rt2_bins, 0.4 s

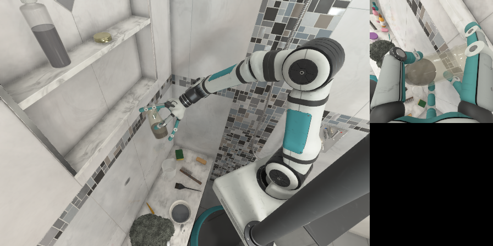R 487 331 793, 9 79 -60, 88 -35 -33, 66, tips 0 -42 146, 96 -31 141, 21 31 145, -25 36 146, -89 -29 145. Camera -66 466 1400, 61 -30 -74, -41 -91 3

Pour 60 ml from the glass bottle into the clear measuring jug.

0 133 115 53 117 142 119 172 128 128 128 128 128 128 129 129 128 129 128 127 128 128 128
